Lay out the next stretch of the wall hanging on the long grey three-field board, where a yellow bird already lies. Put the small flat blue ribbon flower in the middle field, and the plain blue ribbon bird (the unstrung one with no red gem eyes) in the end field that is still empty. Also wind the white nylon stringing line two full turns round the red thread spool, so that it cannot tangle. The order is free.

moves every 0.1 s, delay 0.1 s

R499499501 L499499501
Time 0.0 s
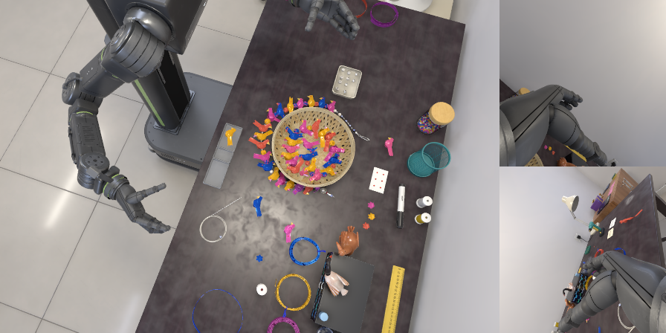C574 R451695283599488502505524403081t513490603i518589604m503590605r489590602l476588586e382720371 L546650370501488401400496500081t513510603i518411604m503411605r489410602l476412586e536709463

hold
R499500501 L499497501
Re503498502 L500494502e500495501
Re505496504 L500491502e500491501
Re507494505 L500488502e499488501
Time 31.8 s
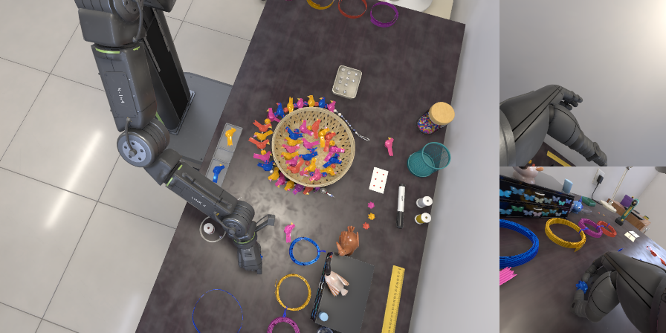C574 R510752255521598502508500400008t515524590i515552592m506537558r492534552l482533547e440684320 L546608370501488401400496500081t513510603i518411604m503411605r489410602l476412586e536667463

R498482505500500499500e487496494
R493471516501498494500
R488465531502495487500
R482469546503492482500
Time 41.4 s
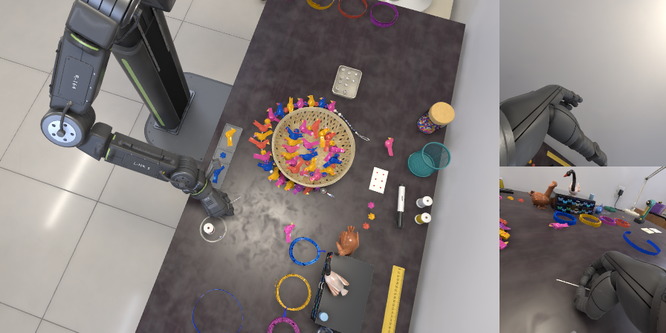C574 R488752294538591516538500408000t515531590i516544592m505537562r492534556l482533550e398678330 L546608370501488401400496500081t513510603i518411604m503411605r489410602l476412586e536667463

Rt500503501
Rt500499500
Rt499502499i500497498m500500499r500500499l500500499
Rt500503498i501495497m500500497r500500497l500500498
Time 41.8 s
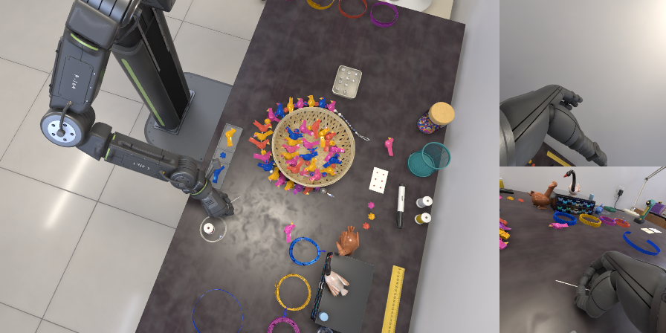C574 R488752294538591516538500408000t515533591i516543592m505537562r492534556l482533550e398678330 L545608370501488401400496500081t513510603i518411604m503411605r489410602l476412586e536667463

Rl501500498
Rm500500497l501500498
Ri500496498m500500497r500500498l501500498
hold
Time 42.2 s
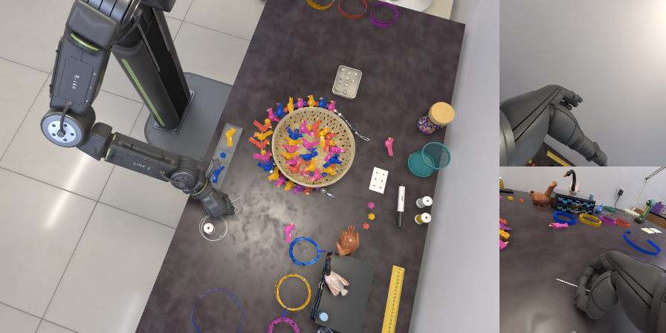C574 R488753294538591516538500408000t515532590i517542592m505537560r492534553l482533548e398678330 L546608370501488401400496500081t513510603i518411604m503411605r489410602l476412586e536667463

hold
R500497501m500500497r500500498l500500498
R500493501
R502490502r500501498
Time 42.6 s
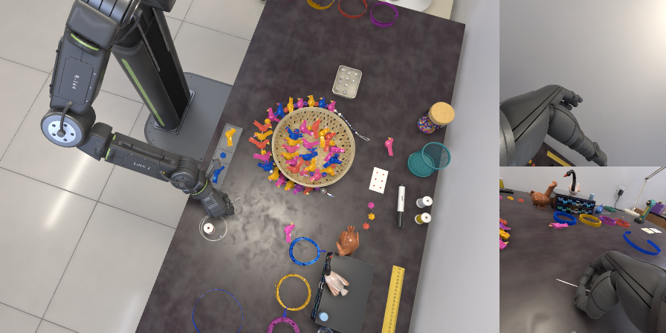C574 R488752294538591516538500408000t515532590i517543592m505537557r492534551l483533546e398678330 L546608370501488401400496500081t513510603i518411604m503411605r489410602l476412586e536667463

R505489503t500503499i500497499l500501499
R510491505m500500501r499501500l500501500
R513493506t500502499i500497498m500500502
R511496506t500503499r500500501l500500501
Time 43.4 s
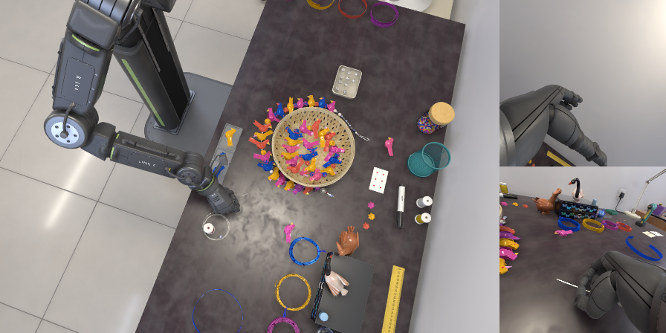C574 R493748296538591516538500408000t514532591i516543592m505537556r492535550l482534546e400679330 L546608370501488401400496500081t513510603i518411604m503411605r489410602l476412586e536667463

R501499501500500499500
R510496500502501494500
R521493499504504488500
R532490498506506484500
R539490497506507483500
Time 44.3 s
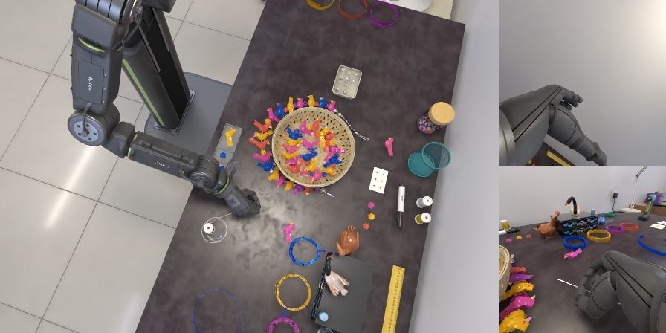C574 R511744294563576519528500404000t514532591i516543592m505537557r492535550l482534546e410688335 L546608370501488401400496500081t513510603i518411604m503411605r489410602l476412586e536667463

R546498495500508498500t501504498i501496497e548518511
R546499494500508500500m500500499e551515511
R547500494499508502500i501495497r500501499l500500499e555512512
R547502494499508504500t501505497m500501498l500501499e559508510
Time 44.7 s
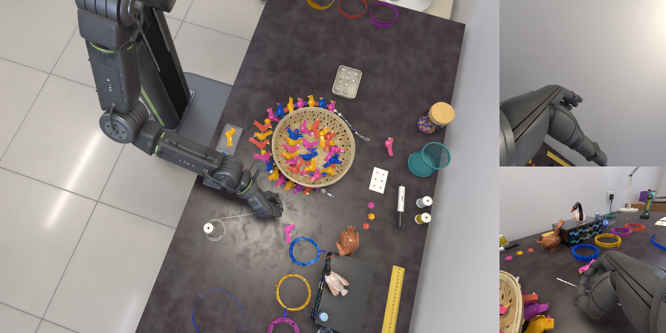C574 R528743292568572514519501402000t515532591i516542592m505537557r492535550l482534546e426695339 L546608370501488401400496500081t513510603i518411604m503411605r489410602l476412586e536667463

R548504493498508507500r499501498e564503508
R548505492498508510500l500501499e568496506
R545506492499508511500t500505498m500500499e568489503
R541507492499507512500
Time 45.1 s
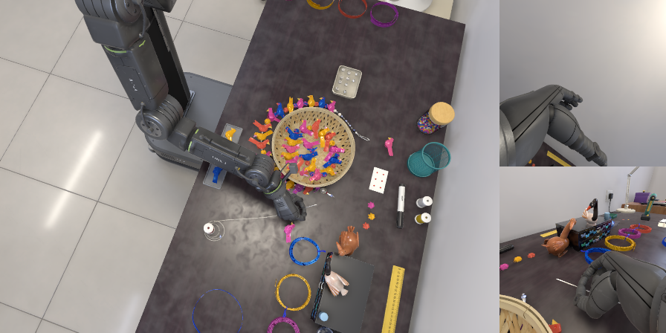C574 R545745289564577506510500400000t515532590i517542592m505538555r491536549l482535544e448696342 L546608370501488401400496500081t513510603i518411604m503411605r489410602l476412586e536667463

R535507494499506512500
R528508495499504512500
R521510497499502512500
R514511498500501511500
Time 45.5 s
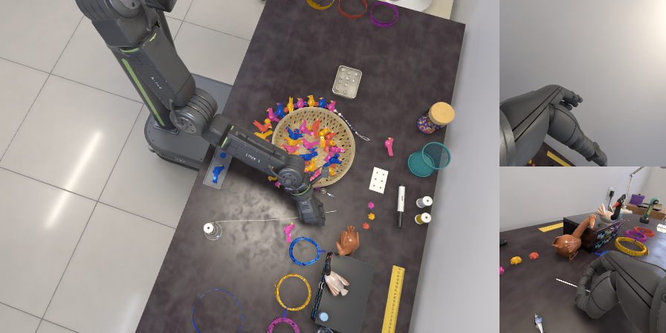C574 R558748286552585501502500400000t515533591i517543592m505537554r491536548l482535544e469689342 L546608370501488401400496500081t513510603i518411604m503411605r489410602l476412586e536667463

R507508499500501508500
hold
Rt500504498i500496497
Rt500503498i500497498m500500501r500500501l501499501
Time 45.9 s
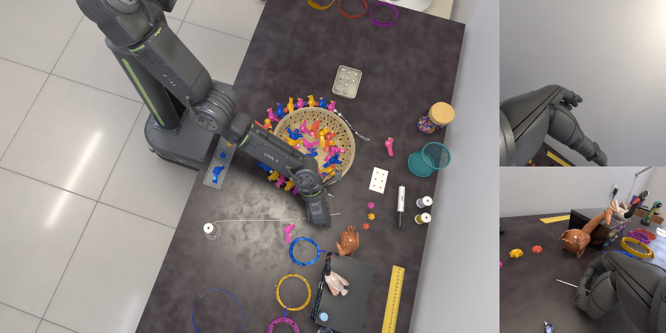C574 R562752285543590501501500400000t515533591i517543592m505537554r491536548l482535544e481682340 L546608370501488401400496500081t513510603i518411604m503411605r489410602l476412586e536667463

Rm500500502r500499501
Rr500499502
Rm500500502l500500501
R498498501
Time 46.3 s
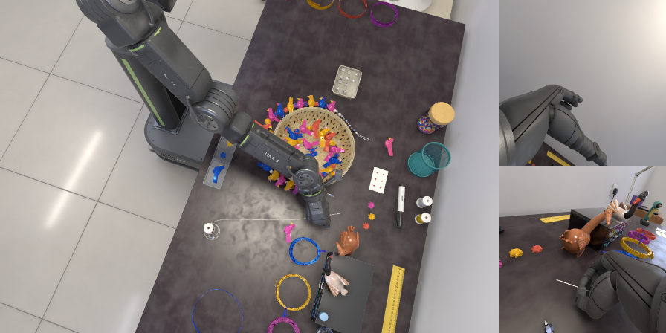C574 R562752285543590501501500400000t514532590i516543592m505537556r491535550l482534545e481682340 L546608370501488401400496500081t513510603i518411604m503411605r489410602l476412586e536667463

hold
hold
hold
hold
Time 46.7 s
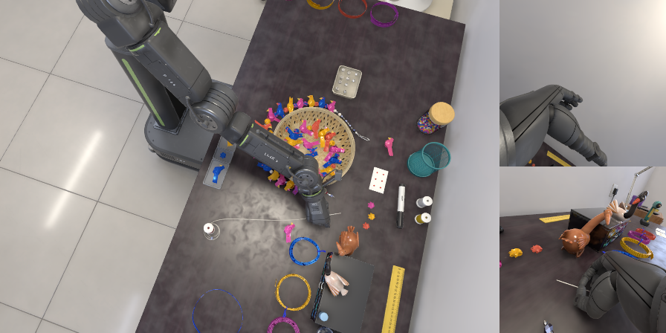C574 R562752285543590501501500400000t514532590i516543592m505537557r491535550l482534546e480682340 L546608370501488401400496500081t513510603i518411604m503411605r489410602l476412586e536667463

hold
hold
hold
hold
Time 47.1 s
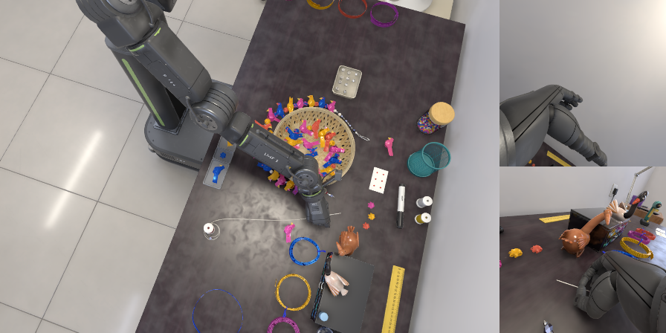C574 R562752285543590501501500400000t514532590i516543592m505537557r491535550l482534546e480682340 L546608370501488401400496500081t513510603i518411604m503411605r489410602l476412586e536667463

hold
hold
hold
hold
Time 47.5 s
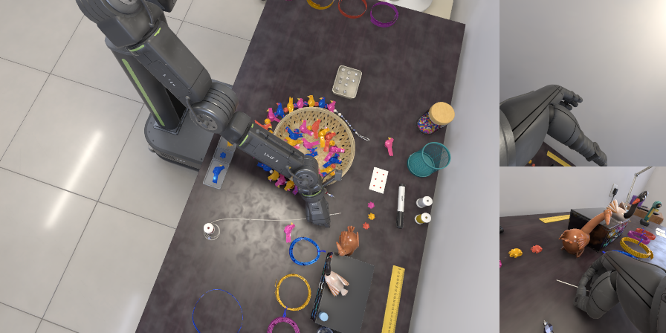C574 R562752285543590501501500400000t514532590i516543592m505537557r491535550l482534546e480682340 L546608370501488401400496500081t513510603i518411604m503411605r489410602l476412586e536667463

hold
hold
hold
Rt501502499
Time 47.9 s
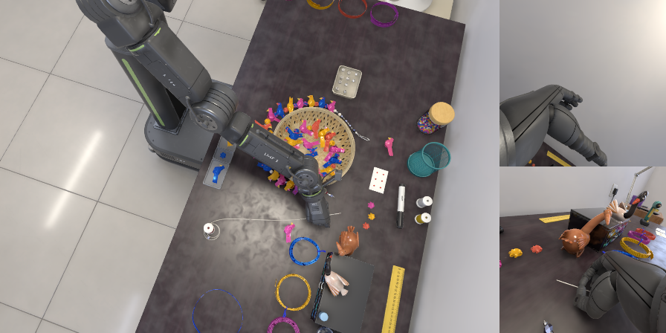C574 R562752285543590501501500400000t514532590i516543592m505537557r491535550l482534546e480682340 L546608370501488401400496500081t513510603i518411604m503411605r489410602l476412586e536667463

Rt500501499i500499499
R499498501t500499500i500501500
Rt500498500i500503500
Rt500493500i499509500m500500502r500500502l500500501
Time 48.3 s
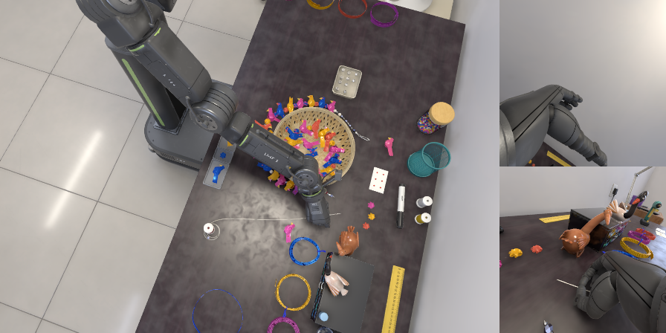C574 R562752285543590501501500400000t514532590i516543592m505537557r491535550l482534546e480682340 L546608370501488401400496500081t513510603i518411604m503411605r489410602l476412586e536667463

Ri499509500l500500502
Rt500496500m500500502l500500502
Rm500500502r500500502
Rm500499504l500500501
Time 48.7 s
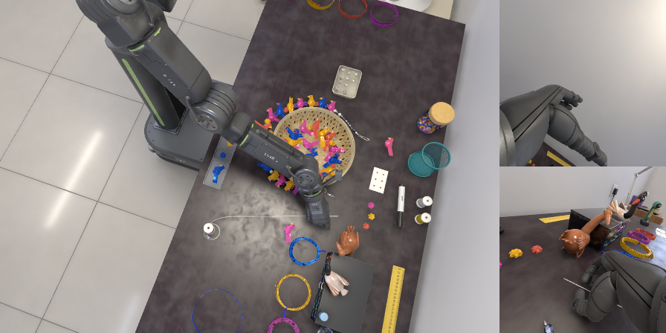C574 R562752285543590501501500400006t514526590i515552592m505537559r491535552l481534547e480682340 L546608370501488401400496500081t513510603i518411604m503411605r489410602l476412586e536667463

R498498501r500500502
Rm500500502l501500501
hold
R499497501r500499501
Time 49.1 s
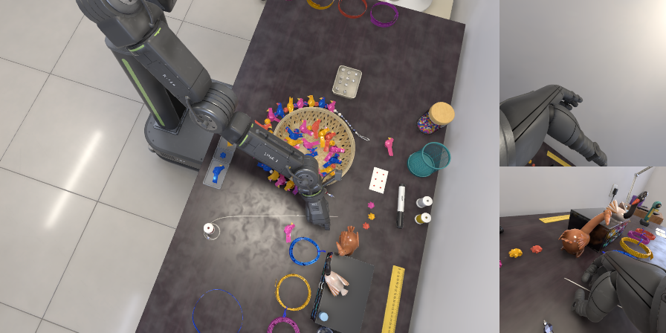C574 R562752285543590501501500400006t514526590i515553592m505536562r491535554l481534548e480682340 L546608370501488401400496500081t513510603i518411604m503411605r489410602l476412586e536667463

R499491501l500499501
R499484500
R493476499500500495500
R486469497500500489500
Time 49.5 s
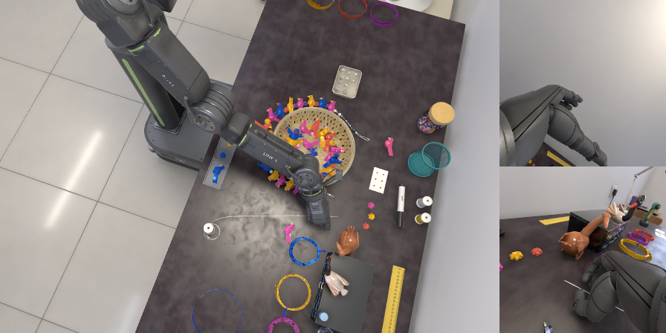C574 R562749285543590501501500400006t514526590i515553592m505537562r491534555l482533549e479683340 L546608370501488401400496500081t513510603i518411604m503411605r489410602l476412586e536667463

R477465494500500484500
R471464491500499481500
R466466489500499479500
R465468488500500479500
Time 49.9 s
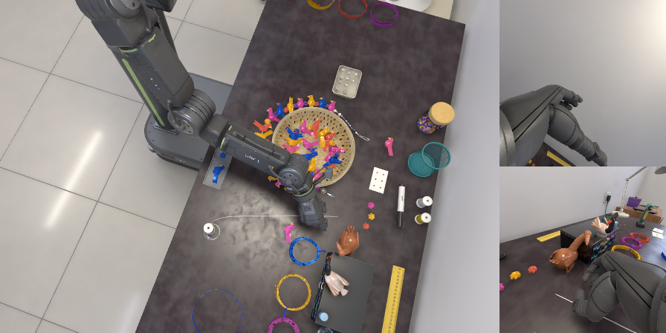C574 R556738283557582501501500400006t514526590i515553592m505537562r491534555l482533550e463692341 L546608370501488401400496500081t513510603i518411604m503411605r489410602l476412586e536667463

R468473490500500481500
R474478492500500485500e464504495
R483485495500500490500
hold
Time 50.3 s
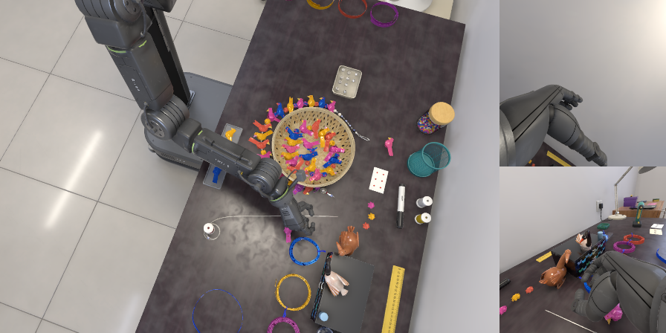C574 R545728279574568501501500400006t514526590i515553592m505537562r491534555l482533550e447696341 L546608370501488401400496500081t513510603i518411604m503411605r489410602l476412586e536667463

hold
hold
hold
hold
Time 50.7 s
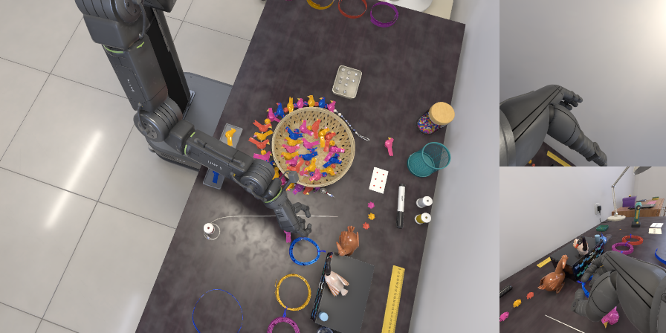C574 R543726278577564501501500400006t514526590i515553592m505537562r491534555l482533550e444696340 L546608370501488401400496500081t513510603i518411604m503411605r489410602l476412586e536667463

hold
hold
hold
hold
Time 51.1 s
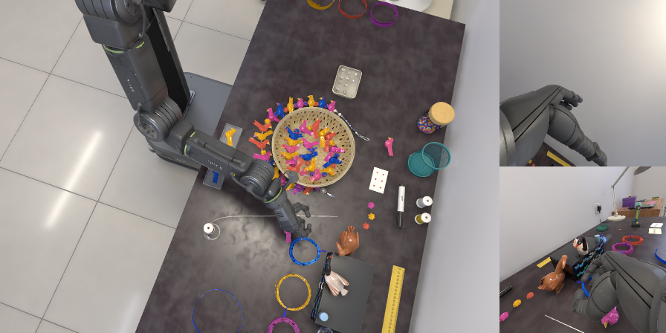C574 R543726278577564501501500400006t514526590i515553592m505537562r491534555l482533550e444696340 L546608370501488401400496500081t513510603i518411604m503411605r489410602l476412586e536667463

hold
hold
hold
hold
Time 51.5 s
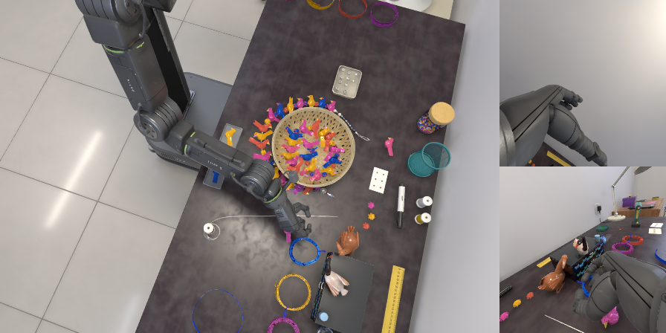C574 R543726278577564501501500400006t514526590i515553592m505537562r491534555l482533550e444696340 L546608370501488401400496500081t513510603i518411604m503411605r489410602l476412586e536667463

done
